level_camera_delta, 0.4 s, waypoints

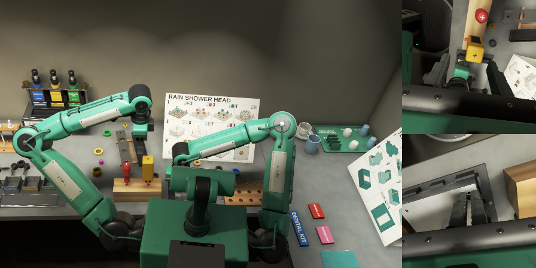R 27 1230 964, 0 100 0, -100 0 5, 8. L -122 983 962, 0 100 -1, -8 0 100, 58. Base. Camera 1306, 6 69 72, 100 -9 0

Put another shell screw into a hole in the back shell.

R499504500500499501493 L501500500500500499500 B500500500
